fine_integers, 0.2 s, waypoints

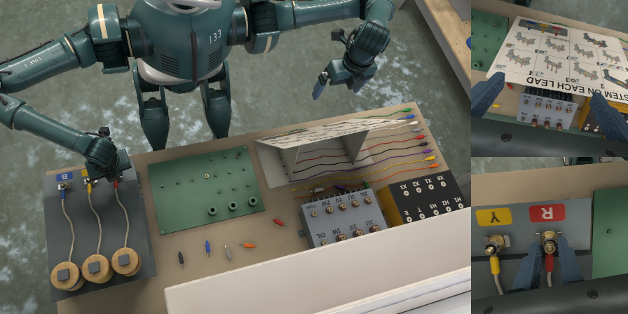R 338 -282 916, -10 -1 -100, -16 99 0, 22. L 330 349 1182, 0 0 -100, 0 100 0, 110. Base. Camera 763 -141 1987, -35 20 -92, 25 96 11
33751,-28218,91629,2397,-30360,106,2190,32969,34923,118160,-26,31413,-12,11000,0,0,0

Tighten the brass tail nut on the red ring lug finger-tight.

33772,-28233,91679,2303,-30369,129,640,32949,34896,118170,-26,31412,-10,11000,-72,2,-1
